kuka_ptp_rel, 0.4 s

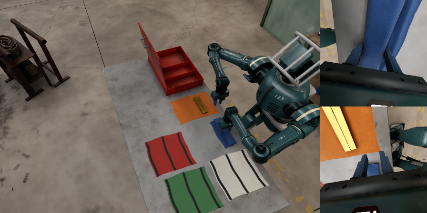R joints 88 62 -93 139 87 -88 -13, 300 -207 89, 0 0 -100, -100 0 0, 30. L joints 79 12 -96 108 77 -85 7, 330 -25 16, -1 0 -100, 100 -1 -1, 54. Torso joints 339. Base. Camera 987 610 1319, -19 -59 -78, -94 34 -3

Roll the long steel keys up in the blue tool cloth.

L: PTP_REL {A1 0.00, A2 1.93, A3 -0.11, A4 1.60, A5 -0.21, A6 0.10, A7 -0.30}
